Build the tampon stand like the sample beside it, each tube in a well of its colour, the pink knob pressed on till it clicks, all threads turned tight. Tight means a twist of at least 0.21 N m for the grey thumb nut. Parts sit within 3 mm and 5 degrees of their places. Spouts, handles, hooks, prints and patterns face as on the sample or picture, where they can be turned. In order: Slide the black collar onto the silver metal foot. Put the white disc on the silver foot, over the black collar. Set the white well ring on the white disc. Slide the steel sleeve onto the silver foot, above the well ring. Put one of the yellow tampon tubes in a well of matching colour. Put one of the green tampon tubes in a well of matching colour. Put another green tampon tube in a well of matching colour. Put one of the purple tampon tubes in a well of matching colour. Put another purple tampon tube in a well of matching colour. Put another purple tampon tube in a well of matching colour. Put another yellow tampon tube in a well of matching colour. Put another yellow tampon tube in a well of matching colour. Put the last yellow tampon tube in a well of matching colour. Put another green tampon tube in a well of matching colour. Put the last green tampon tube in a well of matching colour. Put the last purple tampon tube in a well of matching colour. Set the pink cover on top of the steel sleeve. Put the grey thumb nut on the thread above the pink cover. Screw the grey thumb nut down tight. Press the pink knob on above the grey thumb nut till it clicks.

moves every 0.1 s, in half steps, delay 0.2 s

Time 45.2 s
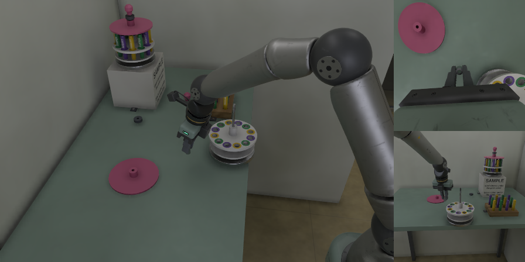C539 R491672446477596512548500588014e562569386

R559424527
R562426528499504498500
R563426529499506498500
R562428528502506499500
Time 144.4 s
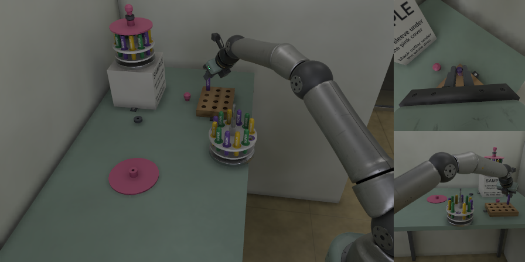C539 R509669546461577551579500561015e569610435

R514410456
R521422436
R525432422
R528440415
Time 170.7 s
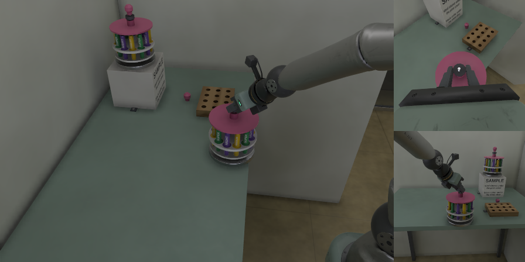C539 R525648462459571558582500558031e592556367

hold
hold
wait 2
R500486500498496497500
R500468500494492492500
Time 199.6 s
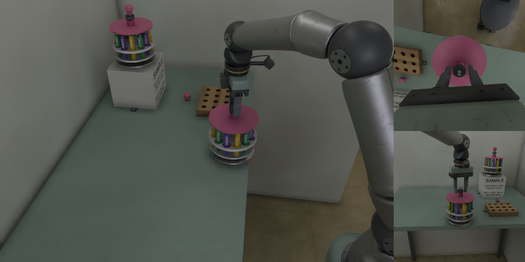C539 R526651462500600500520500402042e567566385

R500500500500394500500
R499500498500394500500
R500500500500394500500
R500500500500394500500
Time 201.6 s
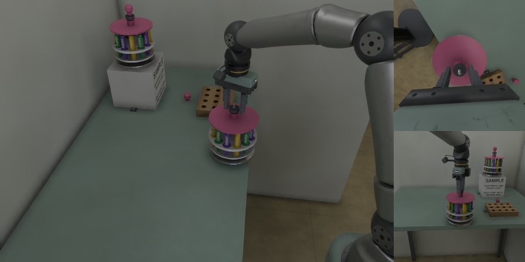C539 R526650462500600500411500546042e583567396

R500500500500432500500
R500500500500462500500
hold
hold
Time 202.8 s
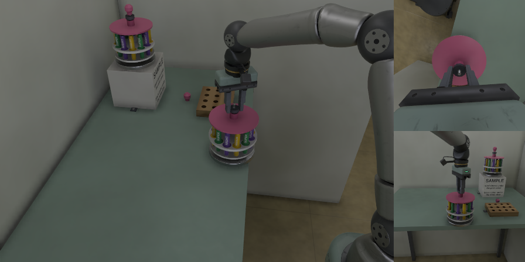C539 R525650462500600500403500477030e585567398

R501500502500600500500
R501500502500608500500
R503500500500610500500
R503500500500610500500
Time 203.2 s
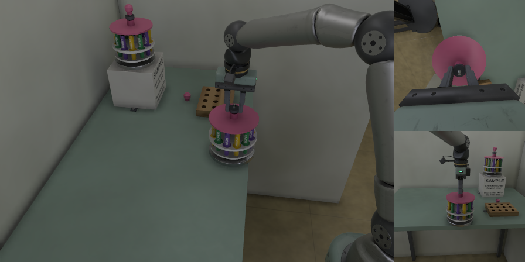C539 R525650461500600500406500533029e583567396

R503500500500610500500
R503500500500610500500
R503500500500610500500
R503500500500610500500e493498495
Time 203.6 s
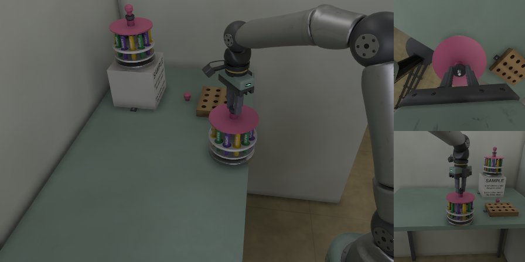C539 R525651462500600500461500592029e579566394

R503500500500610500500
R503500500500610500500
R503500500500610500500
R502500499500610500500
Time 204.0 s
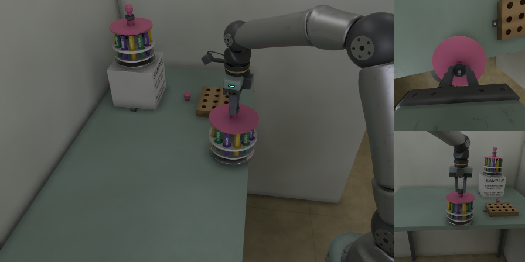C539 R525651462500600500542500591029e577566392

R502500499500608500500
R502500499500608500500
R502500499500610500500
R502500499500610500500
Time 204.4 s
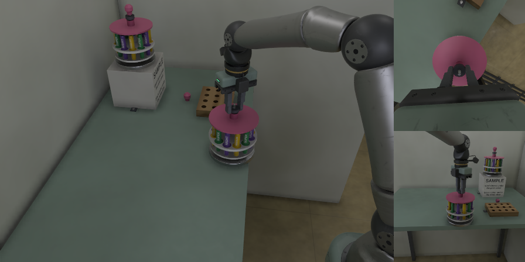C539 R525651462500600500595500531029e574566390

R502500499500608500500
R502500499500602500500
R502500499500594500500
R502500499500578500500
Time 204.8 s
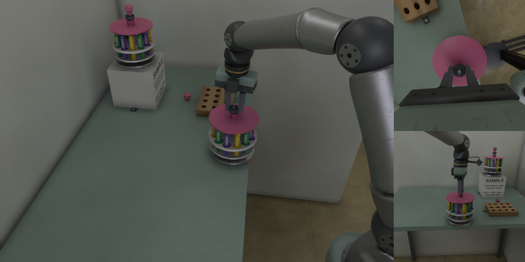C539 R525651462500600500587500451029e571566388

R502500499500562500500
R502500499500536500500
hold
R502500499500506500500
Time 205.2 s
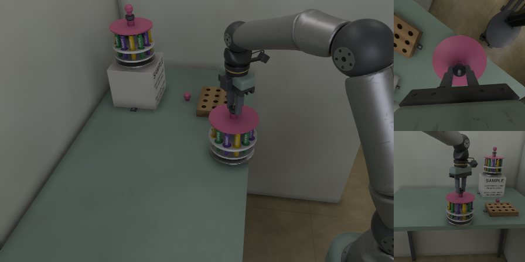C539 R525651462500600501546501411029e569566386

hold
R500500500500500500500
hold
hold
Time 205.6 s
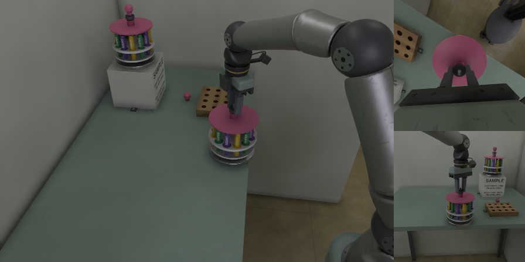C539 R525651462500600501542501409029e568566386

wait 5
R500500500500500500513
hold
hold
hold
R500484500
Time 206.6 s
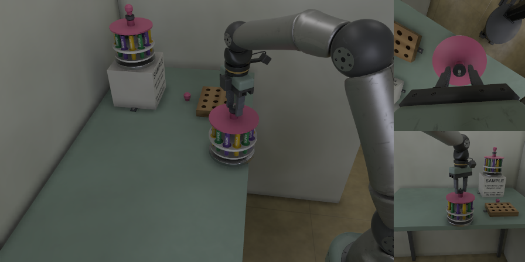C539 R525651462500600501542501409042e568566386

R501464502503496498500
R501444504508484497500
R495432514512472496504
R489432529516466495500
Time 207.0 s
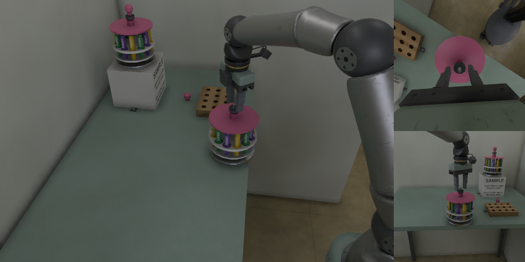C539 R526645462501600502545502411042e569566385

R480444546516466495500
R474470561516466495500
R468496573516466495500
R467514574516466495500
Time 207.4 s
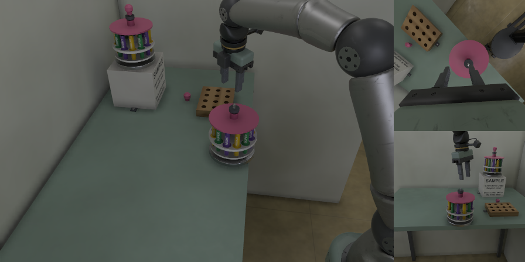C539 R522632470502599514566509425046e570565384

R467526571516466495500
R469532570516466495500
R467536569516466495500
R469540567518466496500
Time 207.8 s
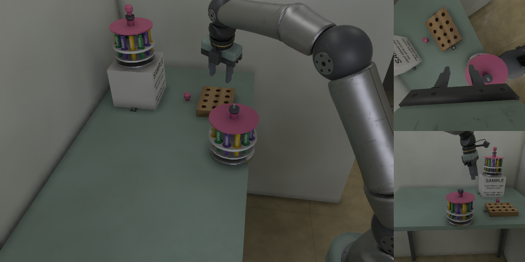C539 R515635486501596526583514446046e563571392

R469540565518466496500
R469542565516466495500
R469542565516466495500
R468544563518464496500
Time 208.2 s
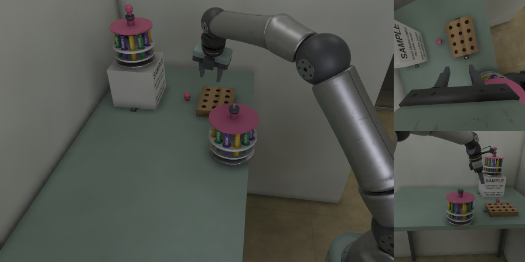C539 R508644500496593538595515472046e558578401

R470544562518466496500
R470544562515466496500
R470544562515466496500
R470546562518466496500
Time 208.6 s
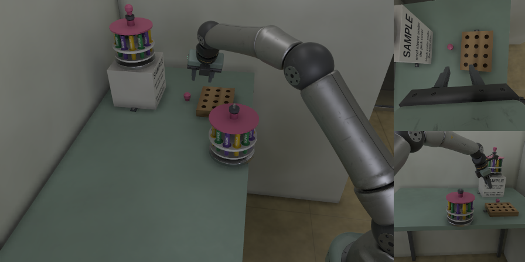C539 R502654514488588547599513499046e556587410

R467546559518466496500
R470546559516466495500
R472546558516466495500
R472546552515468496500
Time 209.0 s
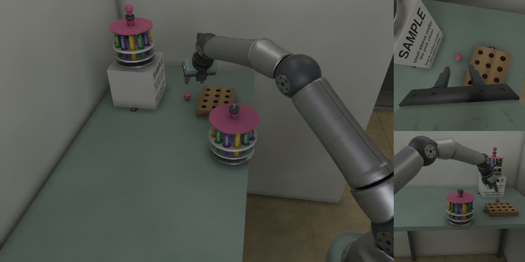C539 R495664528478582552596508527046e555598420

R474542545513470497500
R482532532512478499500
R491522517507488499500
R496510508
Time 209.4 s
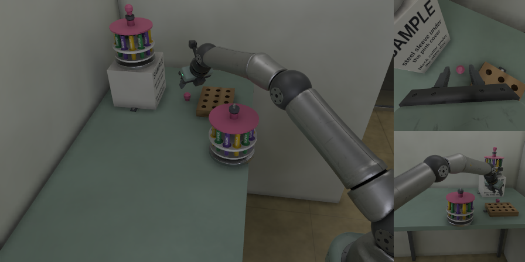C539 R489674539469578554587501549046e555614430

R500508503500498500500
R499504498
hold
hold
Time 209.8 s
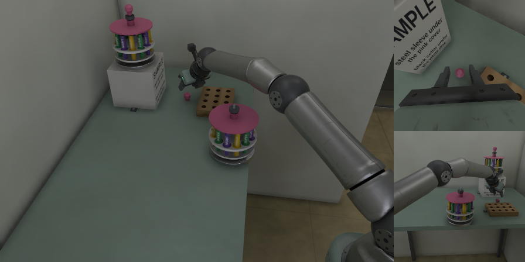C539 R488676540467577555585500552046e555618432

hold
R500512500
R500524500
R500538500
R500544500
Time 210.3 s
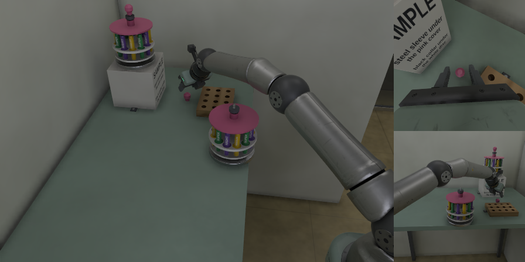C539 R488678540467577555585500552046e555618432

R500540500
R500524500
R502512499
R500508500
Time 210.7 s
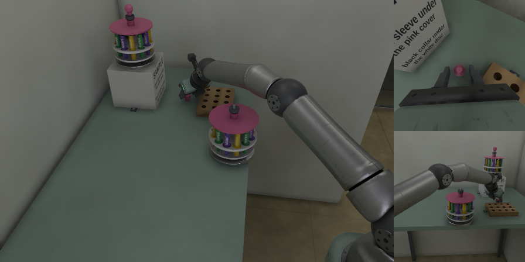C539 R488686540467577555585500552046e555621433

hold
R500500500
R500500500500500500471
R500500500
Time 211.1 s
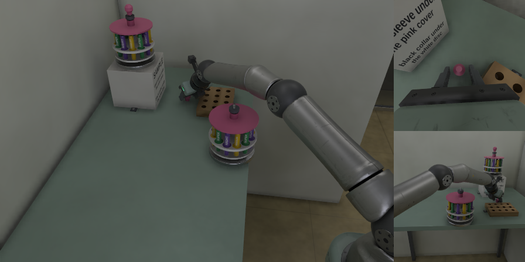C539 R488687540467577555585500552046e555622433

hold
hold
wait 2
R502482499
R504462492
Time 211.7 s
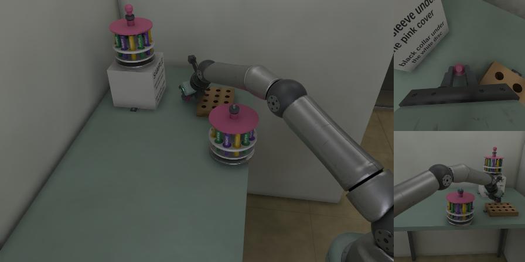C539 R488687540467577555585500552026e555622433

R513440472
R523430449500498500500
R533426431
R538434425500498500500
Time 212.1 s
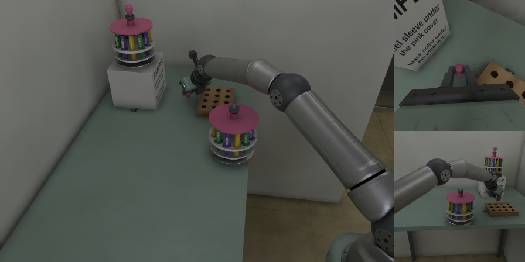C539 R489680537466577555585500552026e556614431

R537440420499498498500
R537442418499498498500
R539444416
R542446417499498498500
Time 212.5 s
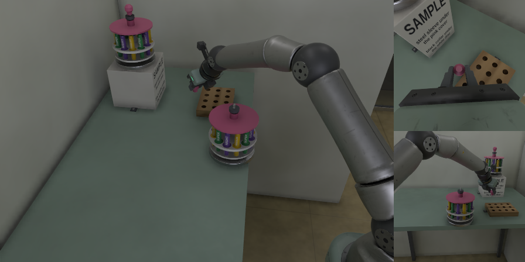C539 R497665521465576555584500553026e564589418

R539448416
R539450416497498500500
R540450415498498501500
R542450417500498500500
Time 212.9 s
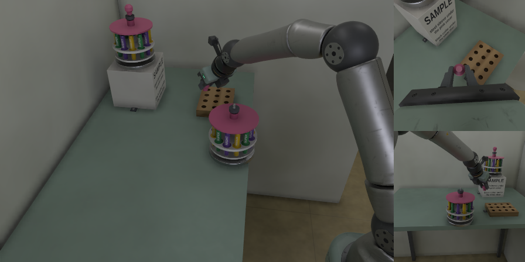C539 R506653503465576554584499555026e573572402

R539452414
R539454414499498498500
R541458412499496498500
R539464416
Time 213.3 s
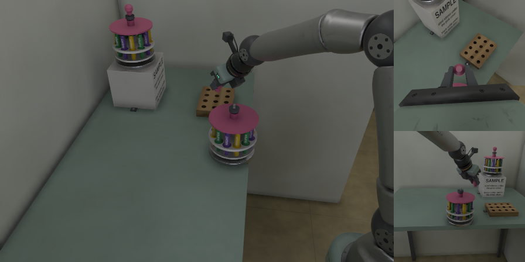C539 R515642484464576554583500556026e583561384

R533480431
R523498449
R512514473498498501500
R503522490
